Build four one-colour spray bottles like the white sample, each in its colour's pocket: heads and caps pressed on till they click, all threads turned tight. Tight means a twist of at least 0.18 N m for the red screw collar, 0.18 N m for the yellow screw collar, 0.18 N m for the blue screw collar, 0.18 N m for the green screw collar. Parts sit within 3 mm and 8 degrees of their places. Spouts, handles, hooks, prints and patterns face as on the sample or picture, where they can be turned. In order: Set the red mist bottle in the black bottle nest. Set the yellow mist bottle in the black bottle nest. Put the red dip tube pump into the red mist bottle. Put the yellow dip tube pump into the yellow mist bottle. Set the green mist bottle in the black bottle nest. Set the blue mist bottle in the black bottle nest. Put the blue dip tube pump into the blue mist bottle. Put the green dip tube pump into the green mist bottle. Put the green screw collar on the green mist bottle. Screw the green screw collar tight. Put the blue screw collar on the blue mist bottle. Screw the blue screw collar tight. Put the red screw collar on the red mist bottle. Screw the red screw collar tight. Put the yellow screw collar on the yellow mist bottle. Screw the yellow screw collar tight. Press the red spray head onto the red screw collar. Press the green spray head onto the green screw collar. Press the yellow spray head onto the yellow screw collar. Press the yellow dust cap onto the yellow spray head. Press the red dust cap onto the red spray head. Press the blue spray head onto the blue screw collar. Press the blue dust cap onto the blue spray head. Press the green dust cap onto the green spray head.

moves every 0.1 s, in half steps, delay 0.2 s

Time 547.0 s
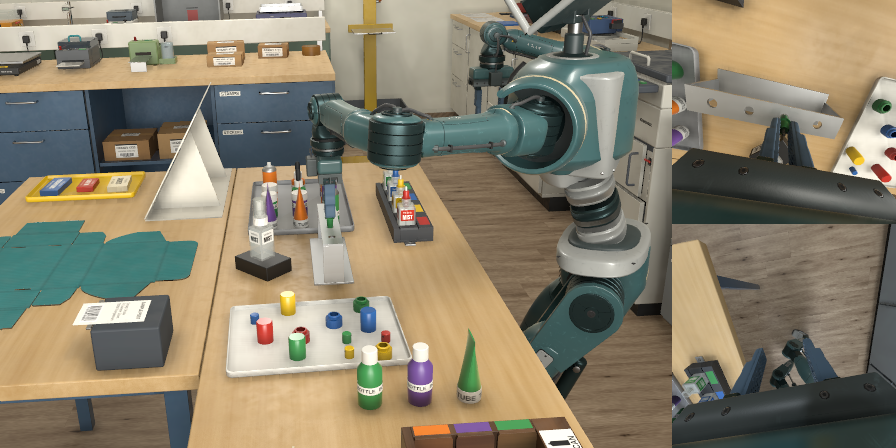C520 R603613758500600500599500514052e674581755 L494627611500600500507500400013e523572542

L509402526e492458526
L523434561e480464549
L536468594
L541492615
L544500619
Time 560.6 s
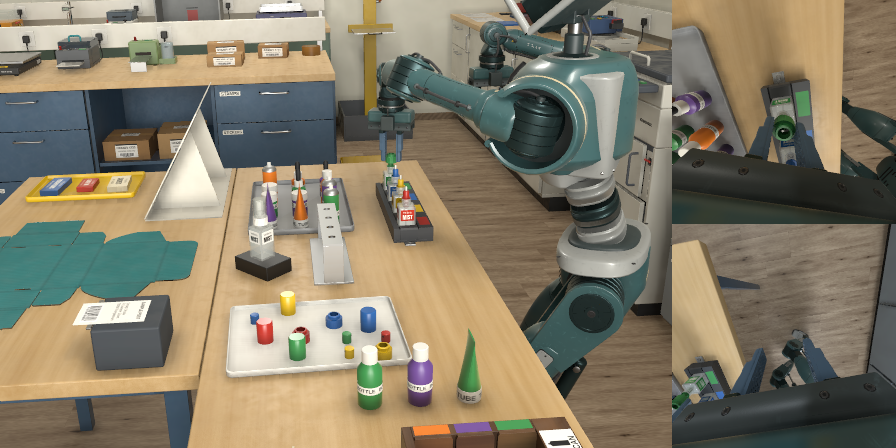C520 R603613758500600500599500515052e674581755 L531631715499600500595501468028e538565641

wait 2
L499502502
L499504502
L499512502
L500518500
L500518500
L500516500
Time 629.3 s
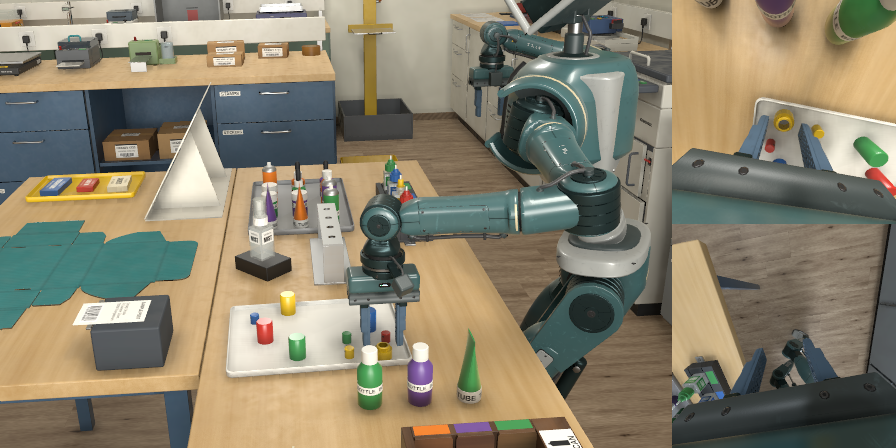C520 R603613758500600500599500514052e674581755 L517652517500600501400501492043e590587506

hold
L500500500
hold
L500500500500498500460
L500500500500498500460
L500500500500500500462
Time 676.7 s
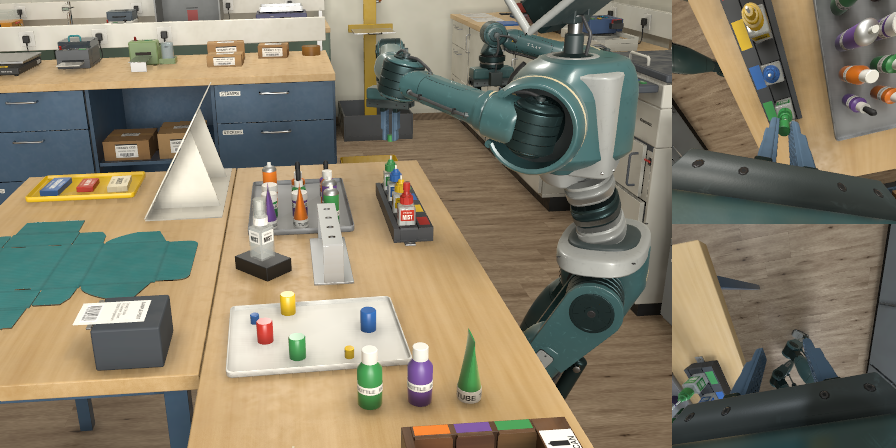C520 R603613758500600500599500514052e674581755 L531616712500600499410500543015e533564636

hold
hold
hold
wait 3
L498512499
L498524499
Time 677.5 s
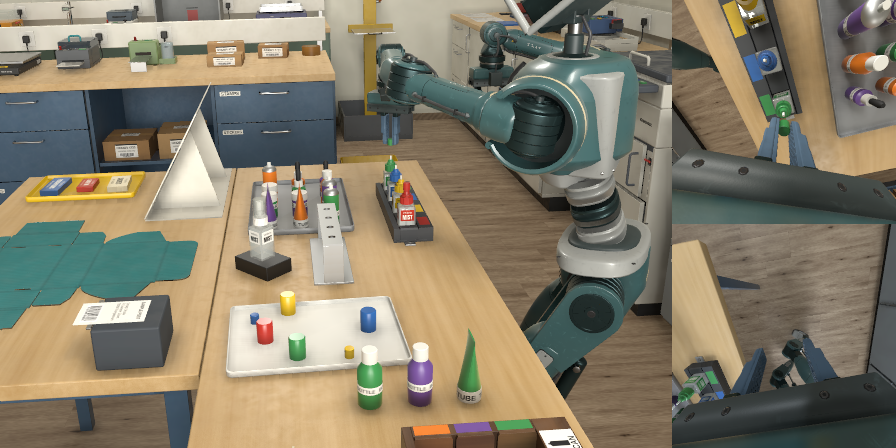C520 R603613758500600500599500514052e674581755 L531620715499600500410499544015e537567641

L500532500
L500532500
L500528500
L500520500
hold
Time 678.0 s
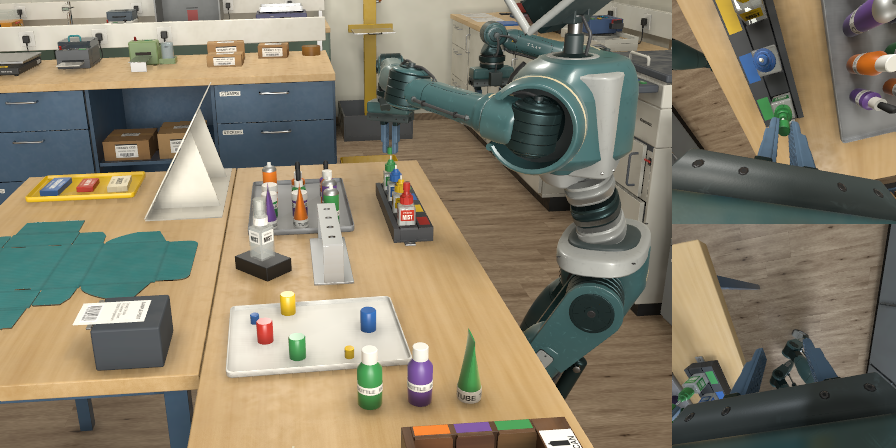C520 R603613758500600500599500514052e674581755 L531627715499600500410499544015e536571641

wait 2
L500510500
L500516500
L498520499
L497524500
hold
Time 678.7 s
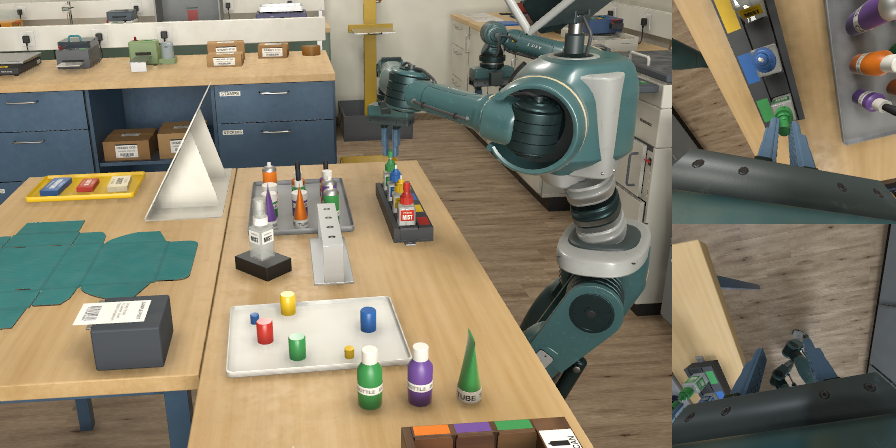C520 R603613757500600500599500515052e674581755 L531628715499600500410499544015e536571640

hold
hold
L499508502
L499504502500500500514
L500502500
hold
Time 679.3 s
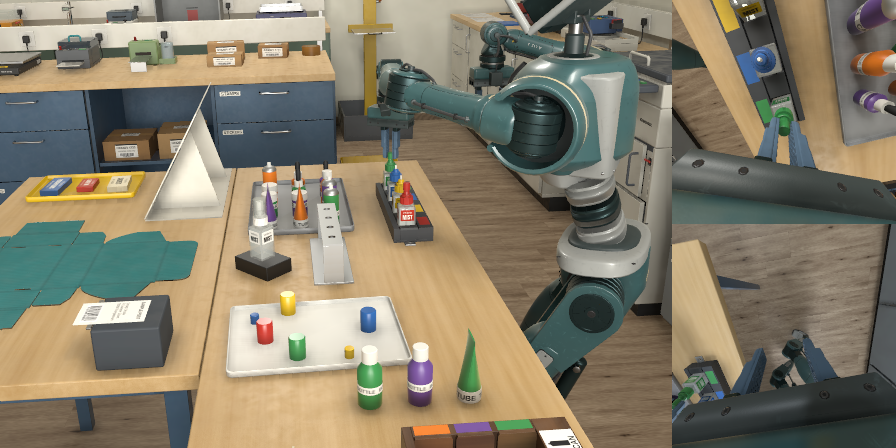C520 R603613757500600500599500514052e674581755 L531629715499600500410499544017e536572641

hold
L497496500
L497476500
L499456494500500500515
L504450463
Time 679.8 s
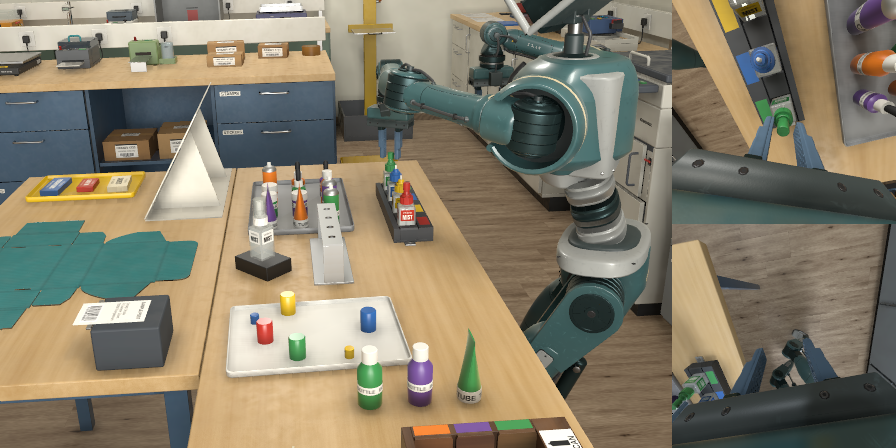C520 R603613758500600500599500514052e674581755 L531629715499600500410499544029e536572640

L505460427
L505482399
L508506381498500499500
L510518375
L509522376
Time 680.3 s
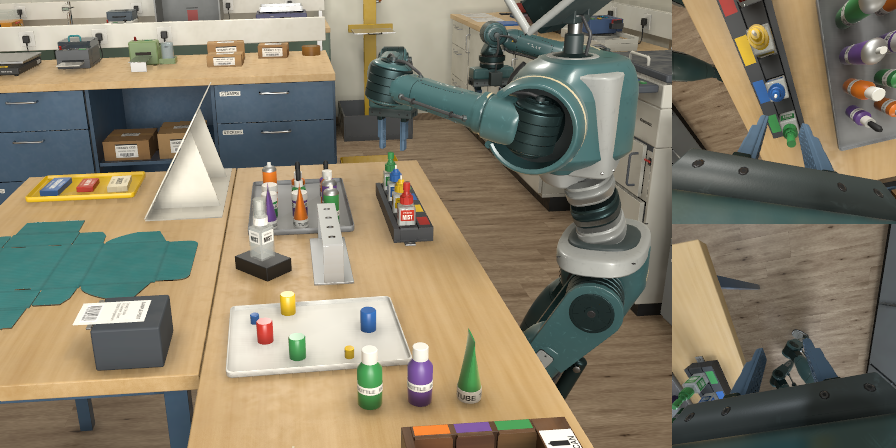C520 R603613758500600500599500515052e674581755 L532620699499600501410499544044e526565627

L508530398e466500413
L507540424
L504548459
L503550485
L501544498
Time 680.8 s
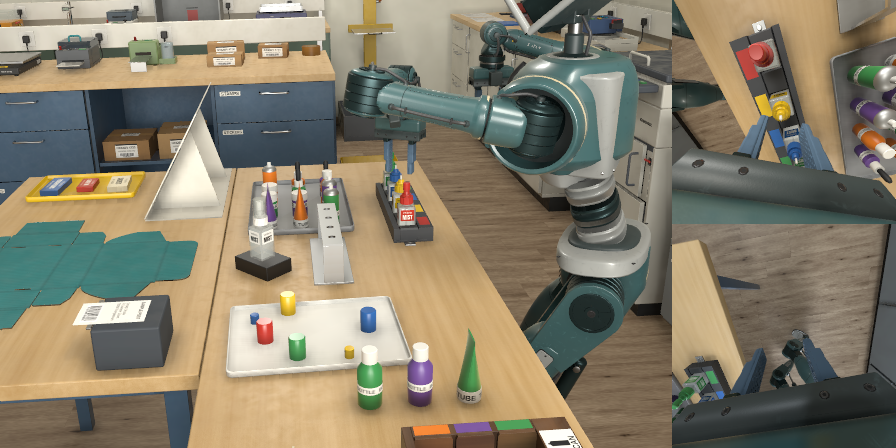C520 R603613757500600500599500515052e674581755 L534628673499600500410499544044e515564603

L500538500
L500524500
hold
hold
hold
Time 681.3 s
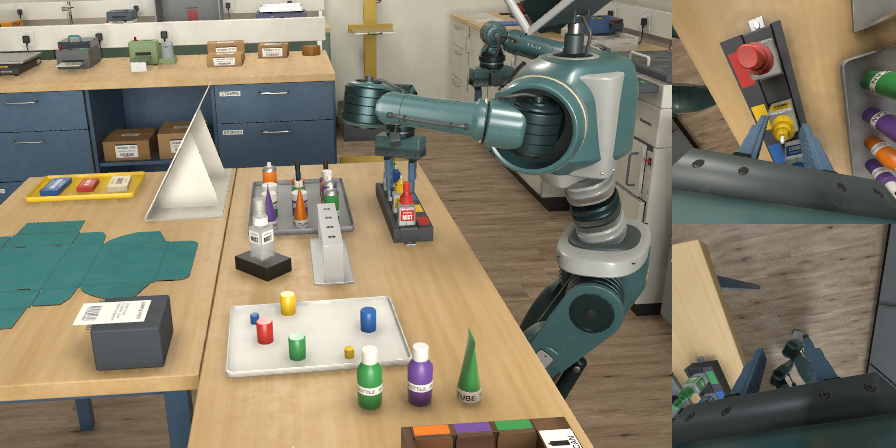C520 R603613758500600500599500514052e674581755 L535637673499600499410500544044e514570602

hold
hold
L502500501500500500460
L502500501500500500460
L500500500500500500460
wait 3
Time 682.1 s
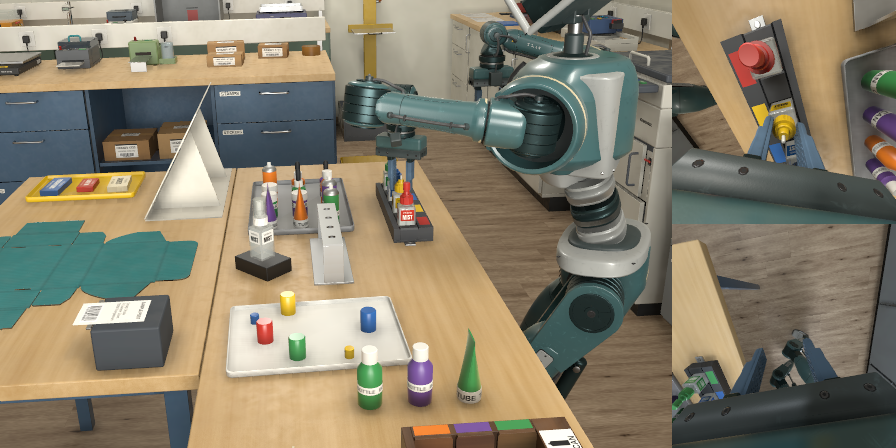C520 R603613758500600500599500515052e674581755 L535637673499600499410500544030e514570602

L500500500500504500500
L500500500500516500500
L500500500500534500500
L500500500500558500500
L500500500500574500500
L500500500500582500500
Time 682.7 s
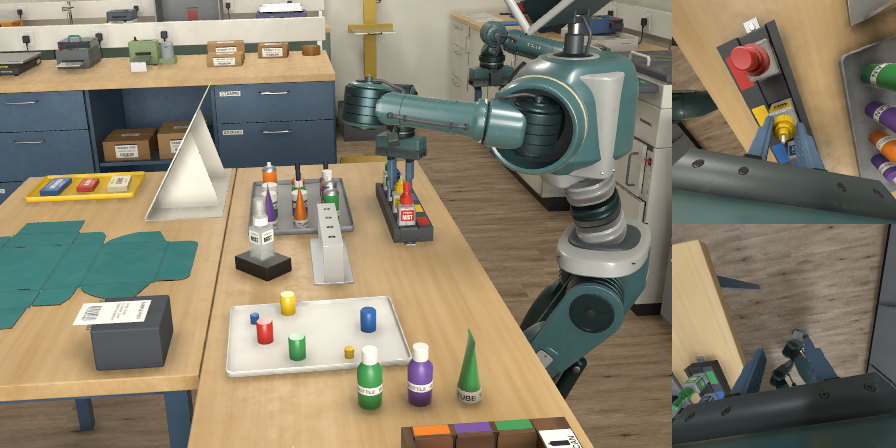C520 R603613758500600500599500515052e674581755 L535637673500600500415500553030e514570602

L500500500500584500500
L500500500500584500500
L500500500500582500500
L500502500500568500500
L500502500500550500500e500498500
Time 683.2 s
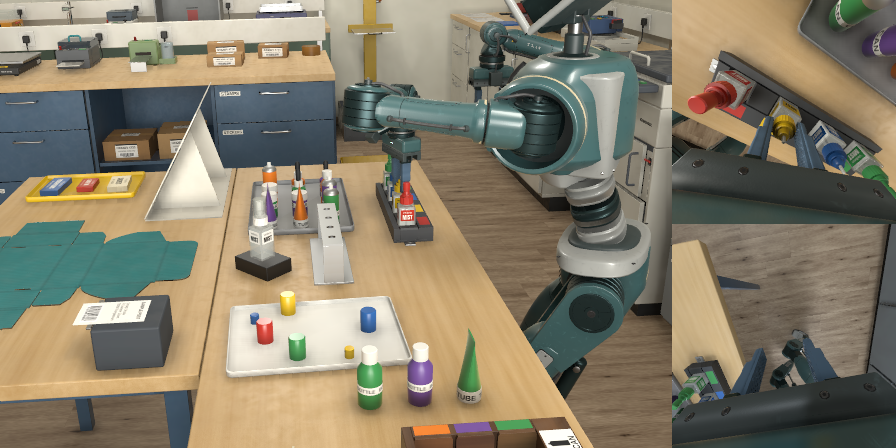C520 R603613758500600500599500515052e674581755 L535637673499600499468500595030e513572602

L500500500500528500500
hold
hold
hold
L502500501500502500514
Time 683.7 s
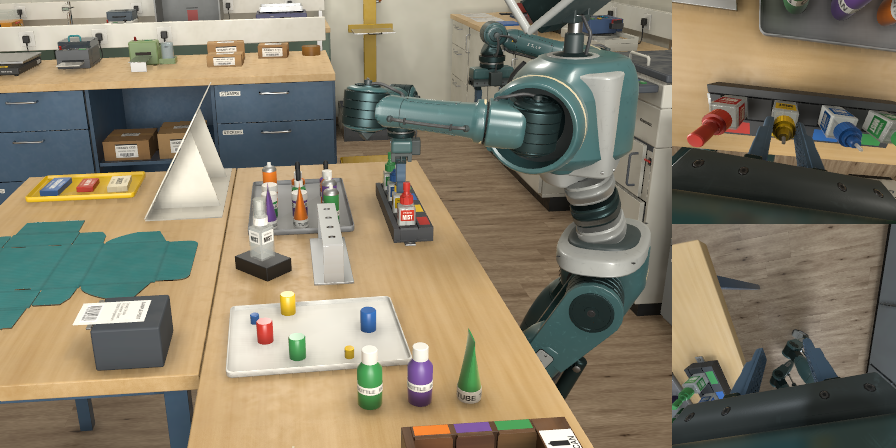C520 R603613758500600500599500514052e675581755 L535637673499600499504501600029e513572602

hold
L500500500
hold
hold
hold
hold
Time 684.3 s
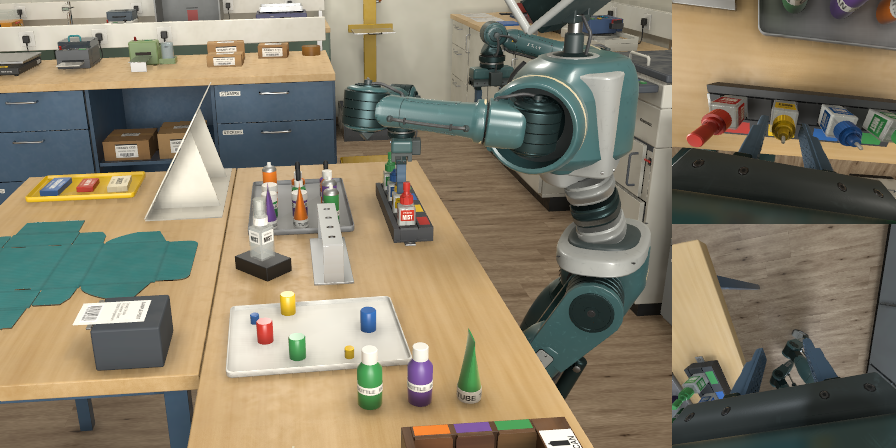C520 R603613758500600500599500514052e675581755 L535637673499600499505501600043e513572602

L500496500
L500476500
L500450497
L495428482500494500500
L490422461500486500487
L483452424500472500500
L477492391500460500500
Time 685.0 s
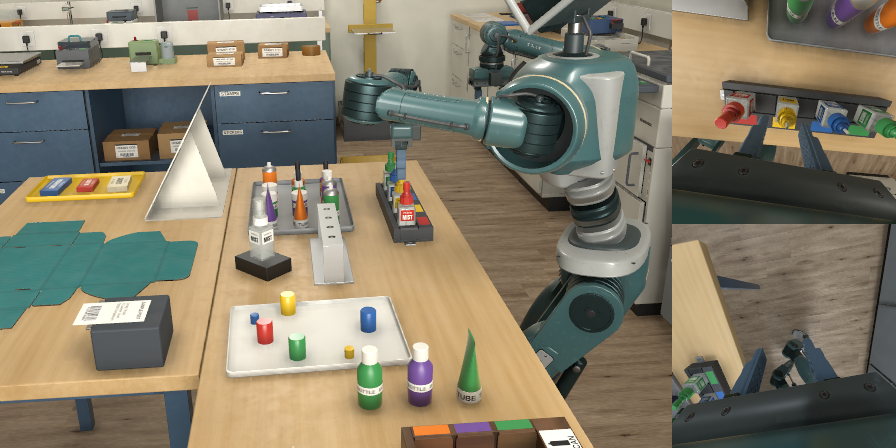C520 R603613758500600500599500514052e675581755 L534626670499600500502500600043e514567600

L472514373500454500500e497502368
L471516372500454500500e510504365
L472516373498454499500e521512363
L471518372498452499500e535518360
L472518370498452499500
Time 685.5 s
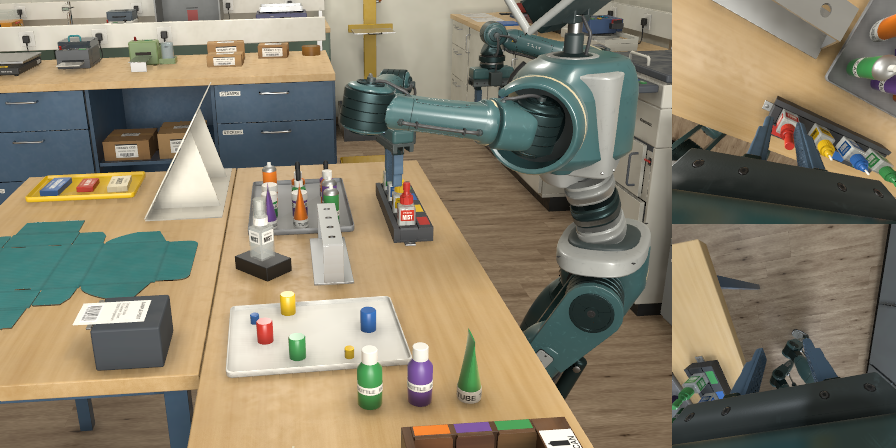C520 R603613758500600500599500515052e674581755 L528624641499600500466499594030e513565571

L472516370499452502500
L472516370499454502500
L471516372498454499500
L471516372498454499500
L471516372498452499500
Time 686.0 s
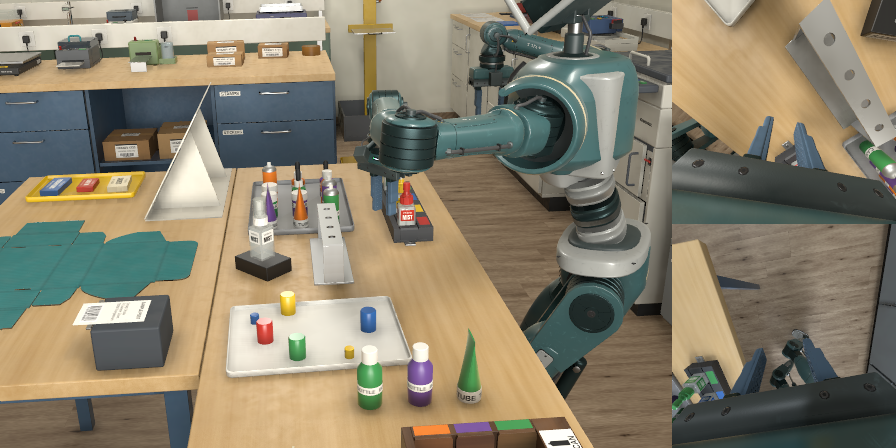C520 R603613758500600500599500515052e674581755 L521629604500600501427499569030e533573530

L472514373499454502500
L472514370499454502500
L472516370498454499500e597526456
L471516372498452499500e587526466
L471514372499452502500e574522479
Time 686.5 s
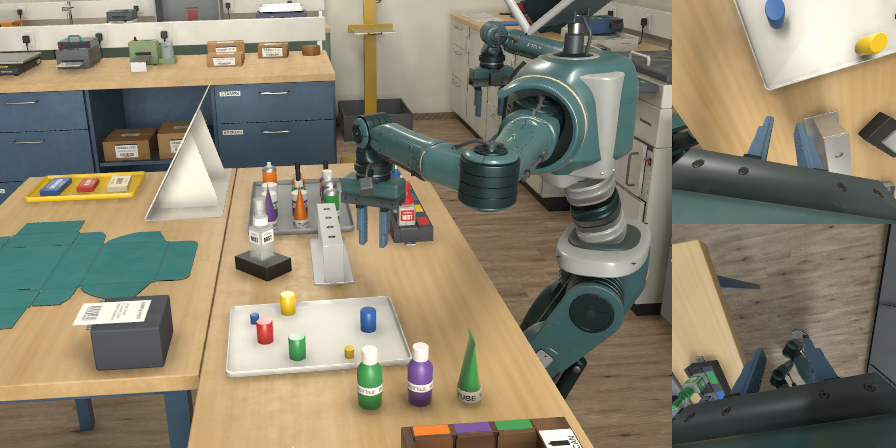C520 R603613758500600500599500514052e674581755 L515632573500600501407500536030e556579513

L471514372499454502500e562514485
L471514372500454500500e549512490
L471516372498454499500e533508494
L471516374498454499500e525506496
L472518383499458502500e511500498
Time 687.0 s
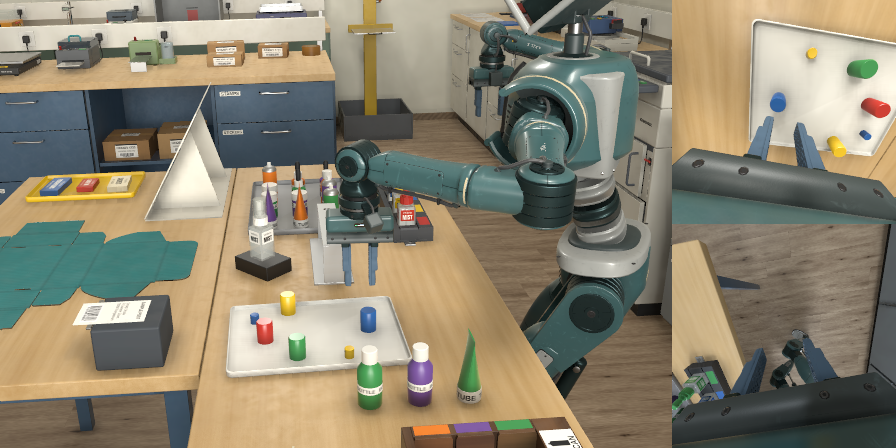C520 R603613758500600500599500514052e674581755 L508636540500600501400500494030e575585507

L480528417499470502500e503498500
L488538455497484500500e497500500
L493526485499494502500
L497510498
hold
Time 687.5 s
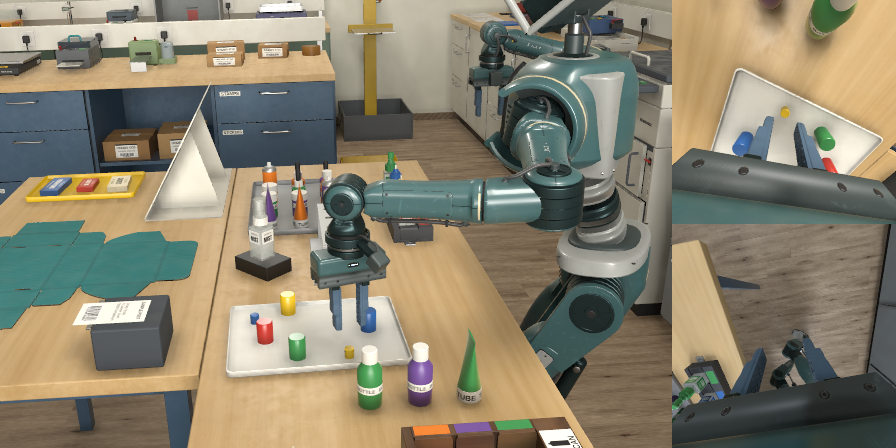C520 R603613758500600500599500515052e674581755 L504644517500600501406500467030e578585507

hold
hold
L500500500
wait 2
L500516500
L499532502
L499544502
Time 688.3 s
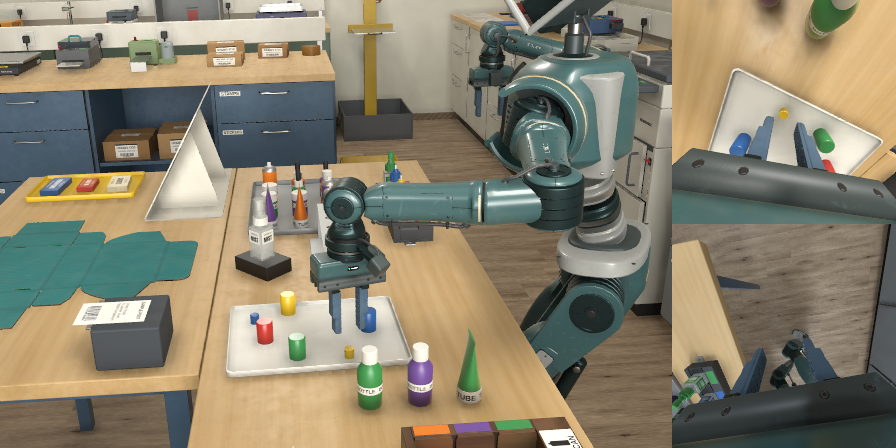C520 R603613758500600500599500514052e674581755 L504644518500600501406500467030e578585507

L500548500
L500542500
L500528500
L500514500e497504500
Le502510501
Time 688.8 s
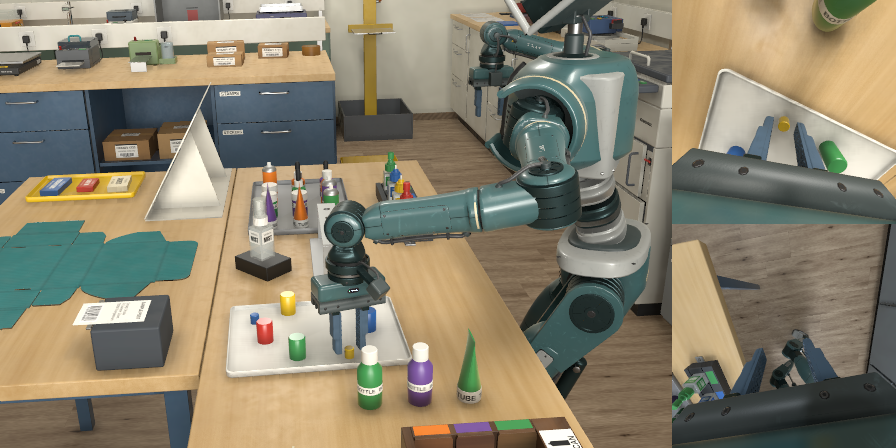C520 R603613758500600500599500515052e674581755 L504655518500600500406500467030e576585507

L500500500
hold
hold
L500500500500500500470
hold
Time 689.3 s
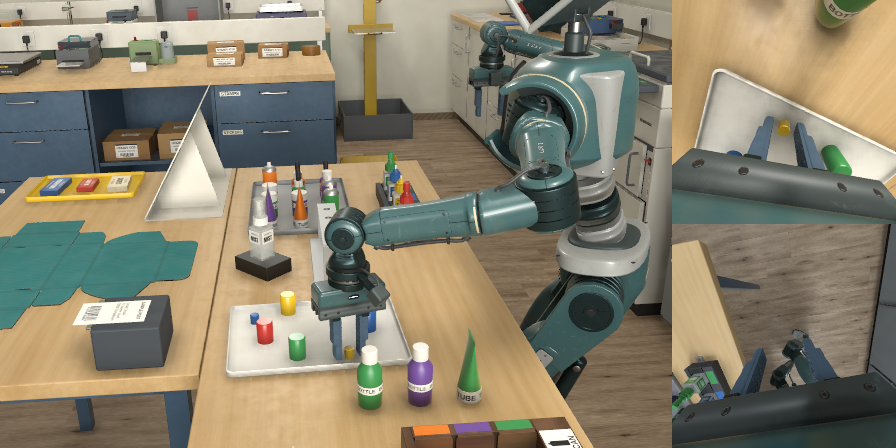C520 R603613758500600500599500514052e675581755 L504656518500600501406500467030e576586507

hold
hold
hold
hold
L499496502
L499476502
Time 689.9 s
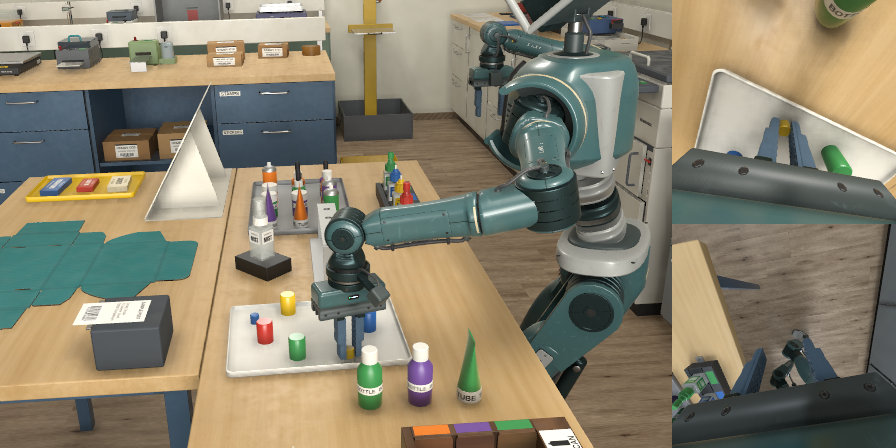C520 R603613758500600500599500514052e675581755 L504656518500600501406500467015e576586507

L501454508500506500500
L510446541500528500500
L518450579498552499500
L523460607498570499500e493496500
L526468619500578500500e480498503
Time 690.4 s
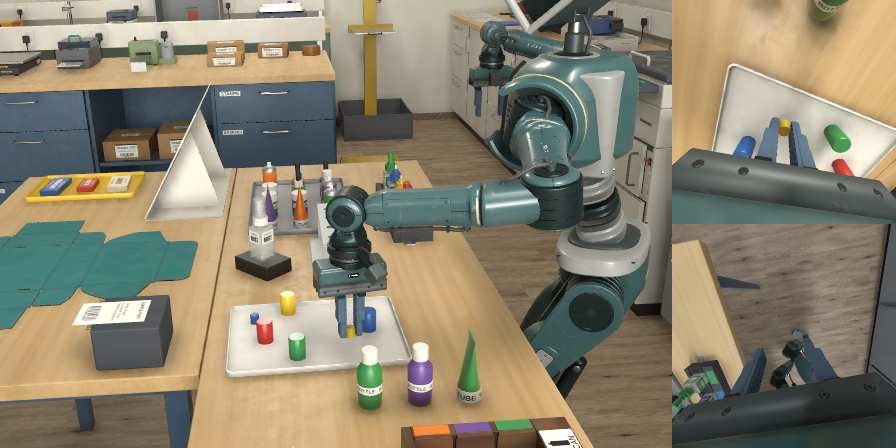C520 R603613757500600500599500515052e675581755 L505647524499600501402500480015e577585507

L527474624501580498500e469500505
L527476624501582498500
L526476623501582498500
L527476624500582500500
L527476624500580500500
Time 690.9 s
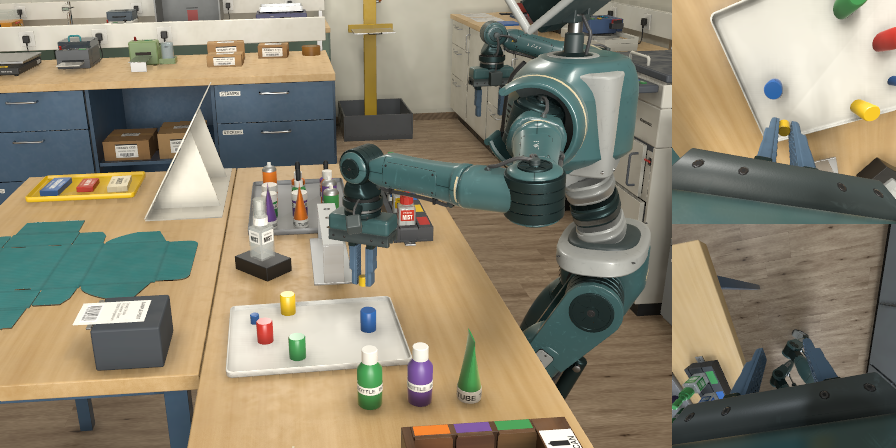C520 R603613758500600500599500515052e674581755 L511639555500600500413500549015e571584508

L527476624501580498500
L526476623501580498500
L526476623501582498500
L527474622500580500500
L529474623500580500500e401464592
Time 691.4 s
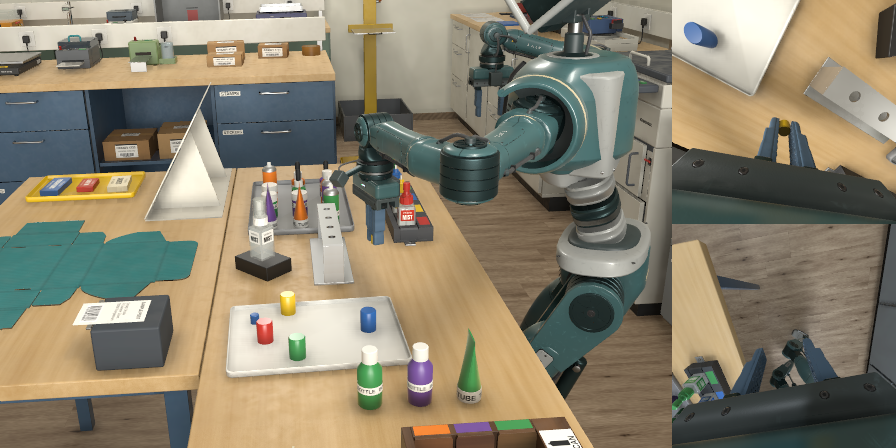C520 R603613758500600500599500514052e675581755 L517633587500600499469501595015e549578517

L529476623503580500500e411460602
L526474623501580498500e419458614
L526474623501580498500
L526476623500580500500
L529476623502580501500
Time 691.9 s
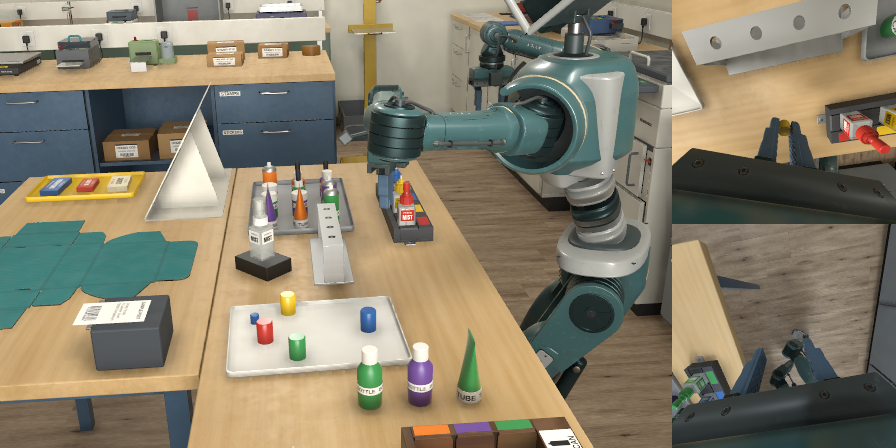C520 R603613757500600500599500515052e674581755 L524626620500600499541501591015e524569542

L529476623503582500500e471478629
L527474622501582498500
L525474620500580500500
L525476620502578501500
L525482611502572501500
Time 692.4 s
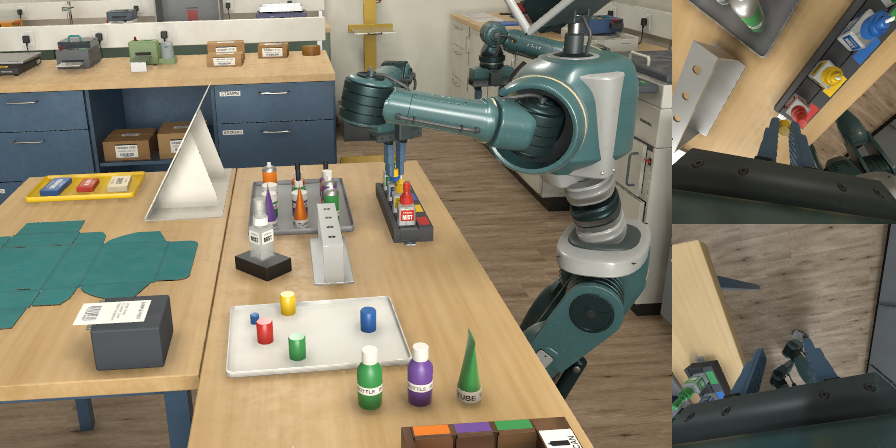C520 R603613758500600500599500515052e674581755 L531619652500600499592500540015e513563576

L518504579500552500500
L509526543500528500500
L501524516503512500500
hold
hold
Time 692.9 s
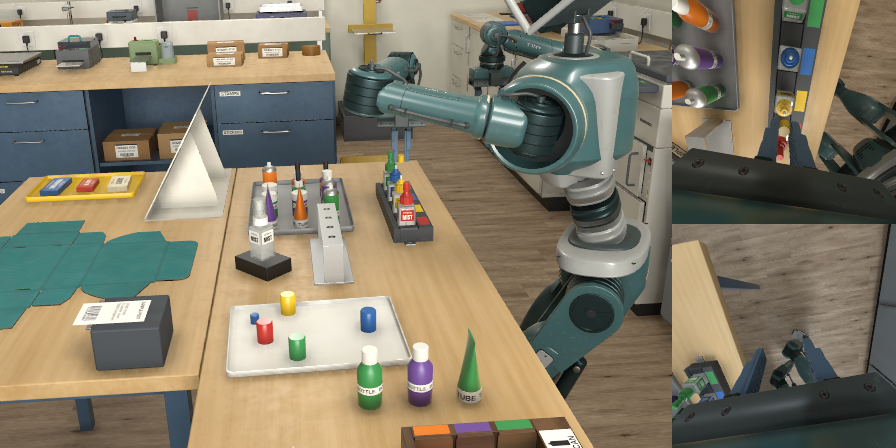C520 R603613758500600500599500515052e674581755 L535620673499600499600501494015e514564601

hold
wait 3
L500512500
L500526500
L500534500
L500532500e499508502
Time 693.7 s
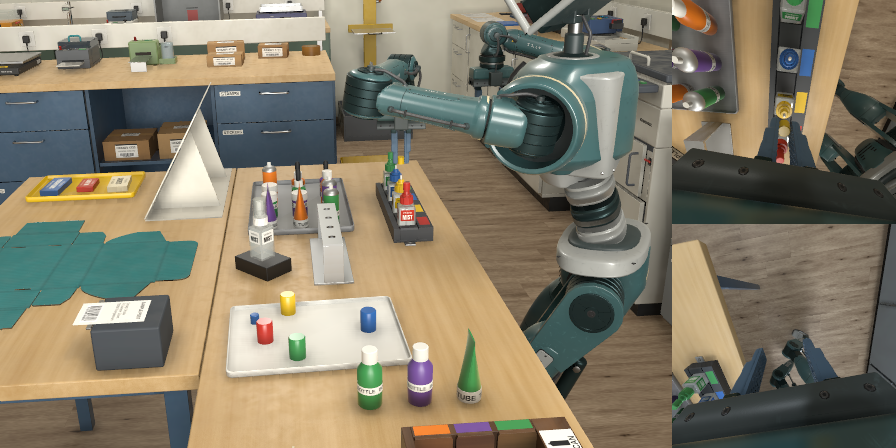C520 R603613758500600500599500514052e674581755 L535621673499600500600501494015e514565601

L500528500
L500518500
L501510498
hold
hold
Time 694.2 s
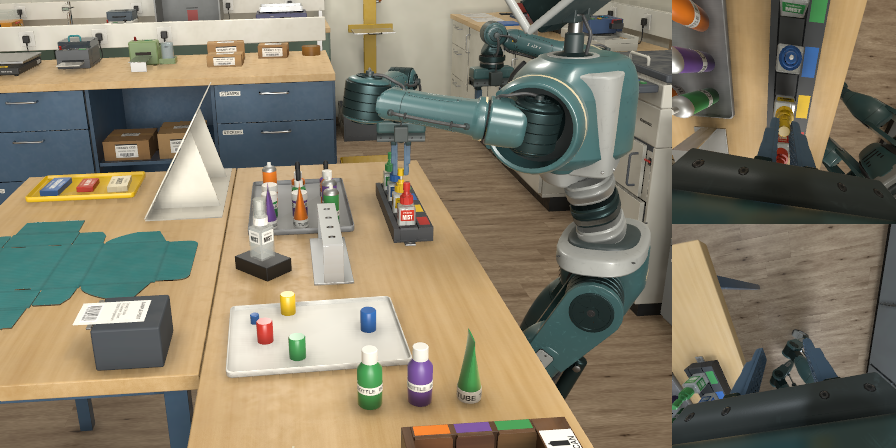C520 R603613757500600500599500514052e675581755 L535627673499600500600501494015e514567601

L501500498
L501490498
L500488500
hold
hold
